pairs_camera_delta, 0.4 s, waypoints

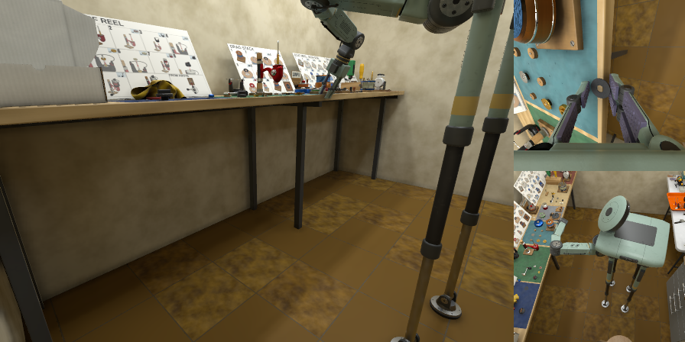R 329 -377 1230, -32 75 58, 64 62 -45, 33. Base. Camera 802, -2 -95 -30

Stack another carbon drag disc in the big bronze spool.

position x=+8 y=+2 z=-7 | base forward=+0 left=+0 turn_left=+0.0
